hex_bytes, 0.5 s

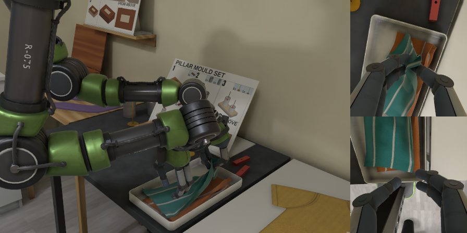R 15 491 714, 1 99 13, 70 8 -71, 24, tips 0 -21 145, 12 20 147, -12 20 146. L 135 508 871, 8 96 26, 82 9 -57, 0, tips 0 9 147, 12 -6 148, -12 -5 148. Base. Camera 1394, 2 39 92, 100 -5 0

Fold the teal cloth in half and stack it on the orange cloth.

800800800800800800CEB8008008008008008008008008007E96767628058AA698FFF800800800800800800800800800800800800
